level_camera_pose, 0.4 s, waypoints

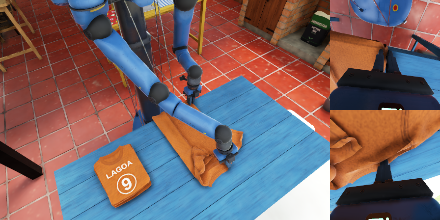R 236 878 346, 24 96 -17, 90 -16 40, 0. L 95 882 744, -6 100 -6, 86 9 50, 13. Base. Camera 1676, -6 79 61, 100 7 0
R559719337524596483590484540000 L524720436494600494586509550013 B500500500

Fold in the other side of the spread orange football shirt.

R559720336524596483590484540000 L523721436494600493586509550006
